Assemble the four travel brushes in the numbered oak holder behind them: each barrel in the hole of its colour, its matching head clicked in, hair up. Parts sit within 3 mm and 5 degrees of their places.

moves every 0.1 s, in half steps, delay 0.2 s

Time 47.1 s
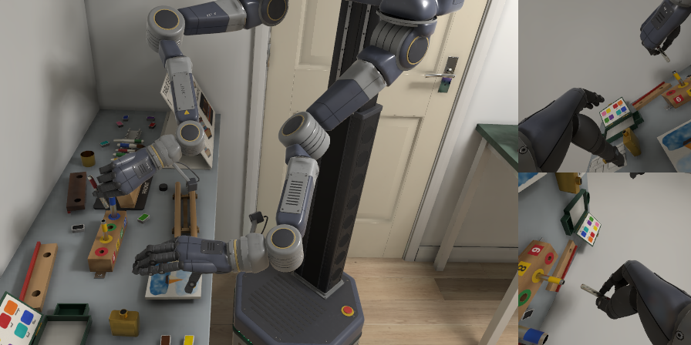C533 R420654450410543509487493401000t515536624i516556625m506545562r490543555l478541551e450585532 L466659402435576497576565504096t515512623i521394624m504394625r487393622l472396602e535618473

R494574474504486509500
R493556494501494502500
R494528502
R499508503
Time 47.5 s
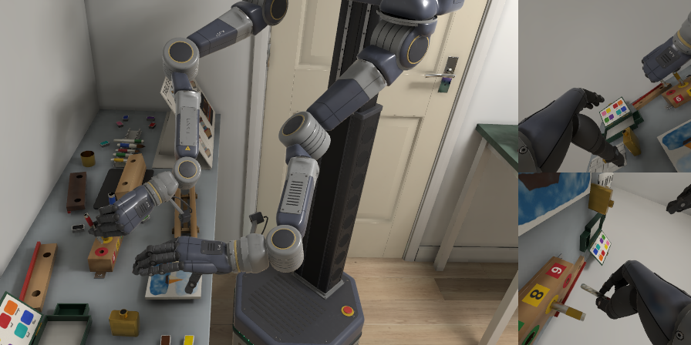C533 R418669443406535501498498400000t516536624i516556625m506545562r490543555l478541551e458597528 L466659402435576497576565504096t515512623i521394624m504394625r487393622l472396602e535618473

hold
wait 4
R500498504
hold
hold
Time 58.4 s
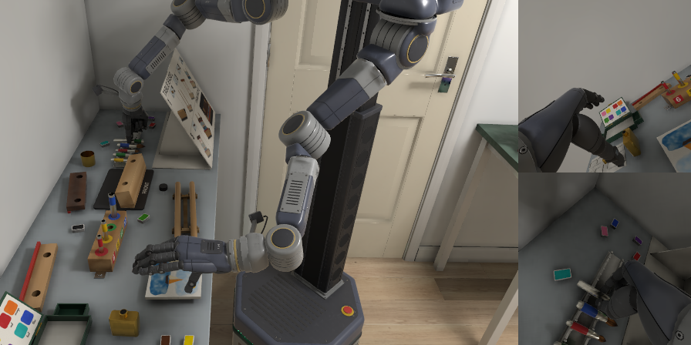C533 R402690585496595470496530595001t515535624i516558625m507544568r490540560l479540554e452587616 L466659402436576497576565504096t515512623i521394624m504394625r487393622l472396602e535618473

R458442483505482502500
R452430464509468501500m500500497r500501498l500501498
R460428445512458502500e466454460
R471434432514452503500e465454452
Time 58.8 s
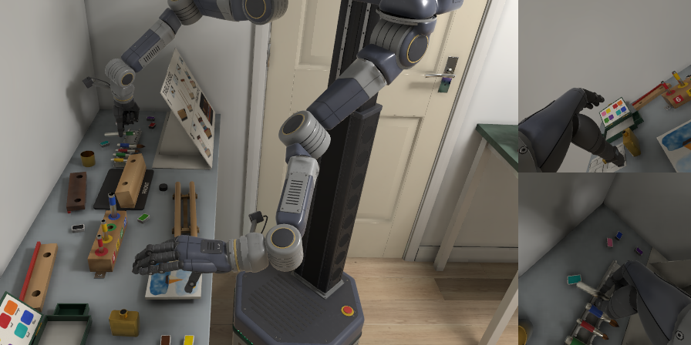C533 R395681583498596473487527595001t515535624i516558625m507544565r490541558l478541553e450583615 L466659402436576497576565504096t515512623i521394624m504394625r487393622l472396602e535618473

R482444427516450502500m500501499r499501499e471462451
R491452426517450504500e476470454
R497460430517450504500e478476453
R500466433517450504500e481476454
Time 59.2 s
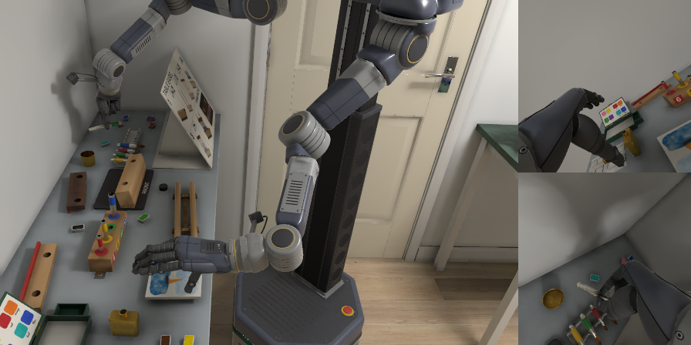C533 R388667568505599485453516587002t515535624i516558625m507545563r490542556l478542551e443573606 L465659402436576497576565504096t515512623i521394624m504394625r487393622l472396602e535618473

R503470434517450504500e484478457
R504472433519450503500e486482456
R507476434519450503500e486480452 Le501502497
R509478438519452505500e489478448
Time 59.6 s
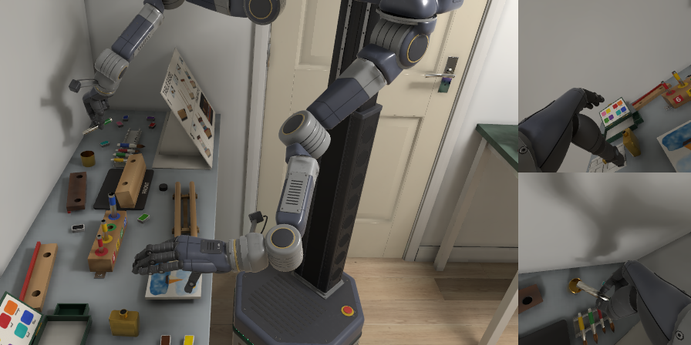C533 R388660554505600500423504564002t515535624i516558625m507545563r489542556l478542551e439567597 L465659402436576497576565504096t515512623i521394624m504394625r487393622l472396602e535618473

R510478437520452507500
R510478437520452507500
R514482440520452507500e494504466
R514484440520452507500e495510467
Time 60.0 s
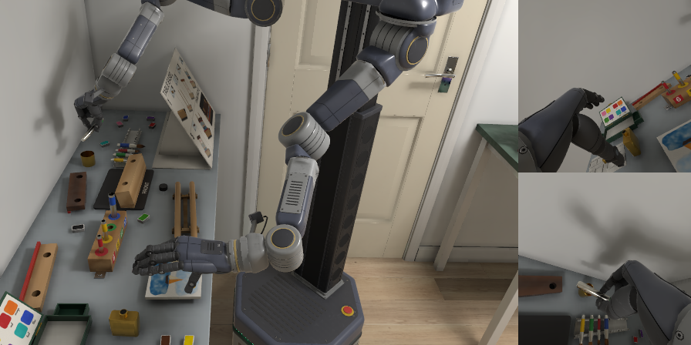C533 R389655538497598519404492526002t515535624i516558625m507545563r489542556l478542551e436562584 L466659402436576497576565504096t515512623i521394624m504394625r487393622l472396602e535619473

R514486440521454509500
R516488439522452510500e497504462
R518488438522452510500e498514468
R518490440522454510500e499510466
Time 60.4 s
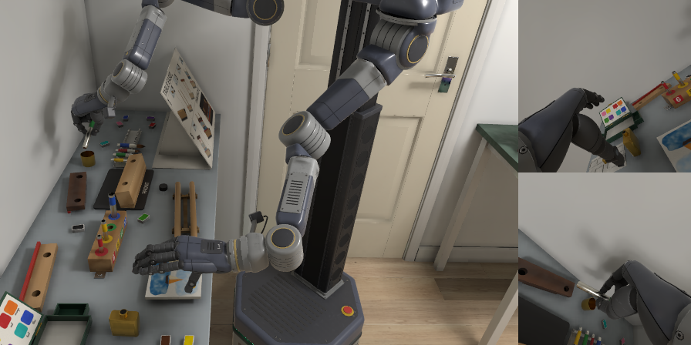C533 R391652525482593532402485487002t515535624i516558625m507545563r489542556l478542551e436562577 L466659402436576497576565504096t515512623i521394624m504394625r487393622l472396602e535618473

R521490441522454512500e499512468
R521492441523454514500e500514470
R522494439523456514500e501518465
R522496439522456517500e501520467
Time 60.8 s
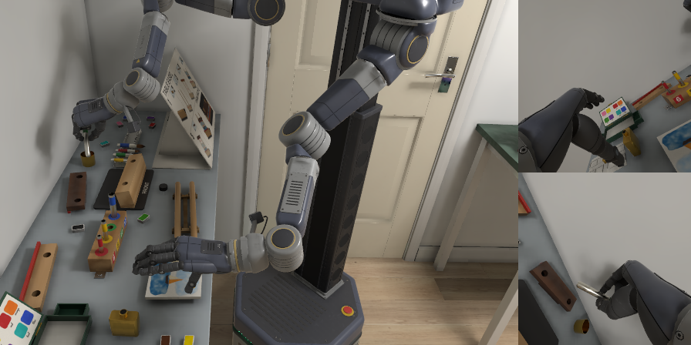C533 R394650512461584537415482451002t515535624i516558625m507545563r489542556l478542551e435565570 L466659402436576497576565504096t515512623i521394624m504394625r487393622l472396602e535618473

R524498438522456517500e500520470
R526500437523456519500e504528472
R526502433522456521500e505528470
R528506432522456521500e507534469
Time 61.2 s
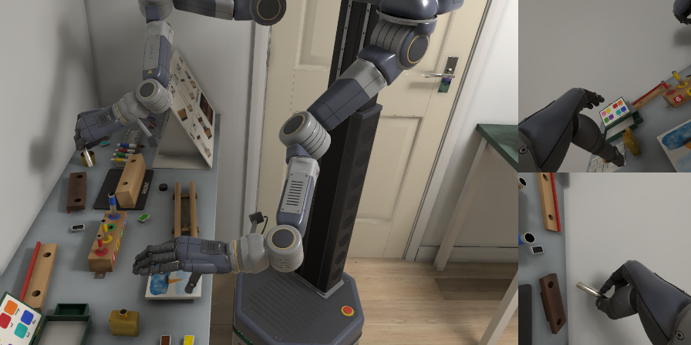C533 R397649499442573536435484426002t515535624i516558625m507545563r489542556l478542551e436568565 L466659402436576497576565504096t515512623i521394624m504394625r487393622l472396602e535618473

R533512430520456522500e508540473
R537518428518456523500e511546469
R540528425519458525500e517556463
R544542425520460526500e523566462
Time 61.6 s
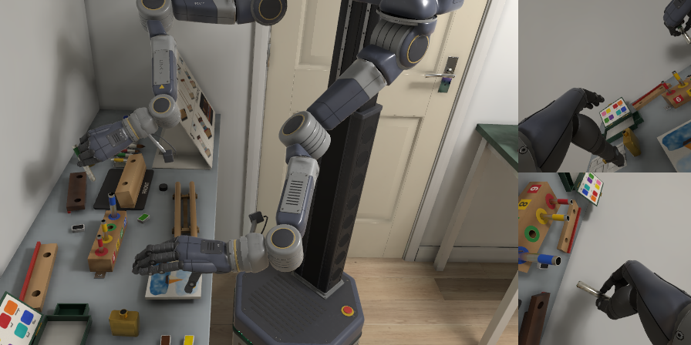C533 R404651481418554521470491405002t515535624i516558625m507545563r489542556l478542551e438578557 L466659402435576497576565504096t515512623i521394624m504394625r487393622l472396602e535618473

R548558439516464523500e528570464
R546566455510472518500e531570472
R536560476505484511500e529566486
R524548494502494504500
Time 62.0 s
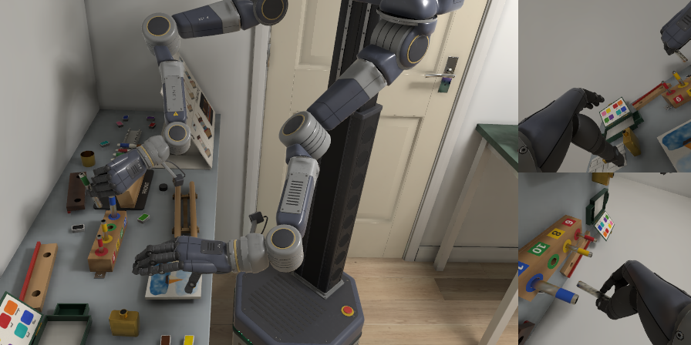C533 R412661467408539505495500400002t515535624i516558625m507545563r489542556l478542551e442589551 L466659402436576497576565504096t515512623i521394624m504394625r487393622l472396602e535618473

R513526501500498500500
Rt500511496r500501500
hold
hold
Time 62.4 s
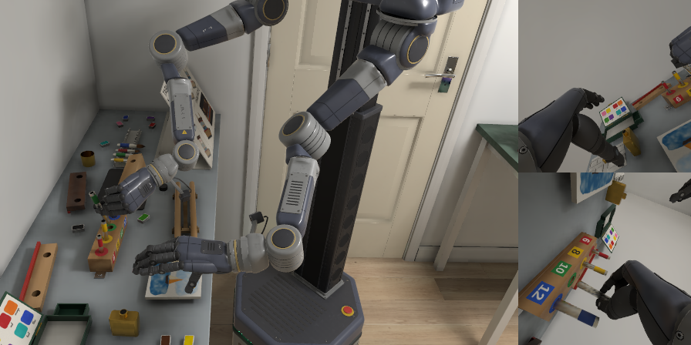C533 R416670465406535501499502400002t515535624i516558625m507545563r489542556l478542551e446599548 L466659402435576497576565504096t515512623i521394624m504394625r487393622l472396602e535618473

hold
hold
R499498503
hold
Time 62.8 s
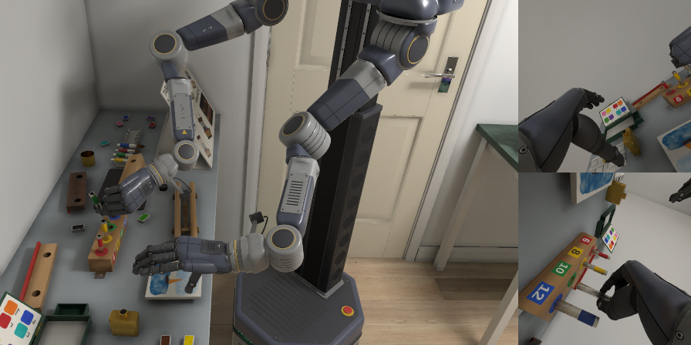C533 R416670465407536501499502400002t514535624i516558625m507545563r490543556l478542551e446599548 L466659402435576497576565504096t515512623i521394624m504394625r487393622l472396602e535618473

hold
hold
R505508502489504500500
R508518503480506500500
